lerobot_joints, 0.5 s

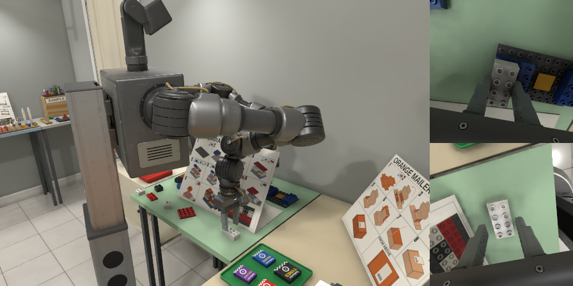R joints 81 11 -126 136 -68 -33 106, 272 -157 48, 0 0 -100, -96 -27 0, 42. L joints 81 0 -107 65 -71 -1 -8, 558 37 61, 0 -1 -100, 27 -96 1, 31. Torso joints 782. Base. Camera -149 -932 652, 41 85 -33, 89 -45 -4
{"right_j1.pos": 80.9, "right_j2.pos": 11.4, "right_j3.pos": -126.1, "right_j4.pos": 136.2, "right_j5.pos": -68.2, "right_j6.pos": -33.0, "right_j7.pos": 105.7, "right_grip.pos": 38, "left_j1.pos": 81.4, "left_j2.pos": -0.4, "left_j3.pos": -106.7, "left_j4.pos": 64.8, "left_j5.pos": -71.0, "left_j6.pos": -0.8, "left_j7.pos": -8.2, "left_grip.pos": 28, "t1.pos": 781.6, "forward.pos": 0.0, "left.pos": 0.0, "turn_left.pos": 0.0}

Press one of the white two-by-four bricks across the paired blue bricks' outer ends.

{"right_j1.pos": 80.8, "right_j2.pos": 11.5, "right_j3.pos": -126.0, "right_j4.pos": 136.2, "right_j5.pos": -68.2, "right_j6.pos": -33.0, "right_j7.pos": 105.6, "right_grip.pos": 38, "left_j1.pos": 80.7, "left_j2.pos": -0.9, "left_j3.pos": -107.1, "left_j4.pos": 63.4, "left_j5.pos": -70.7, "left_j6.pos": -0.8, "left_j7.pos": -8.5, "left_grip.pos": 1, "t1.pos": 781.6, "forward.pos": 0.0, "left.pos": 0.0, "turn_left.pos": 0.0}
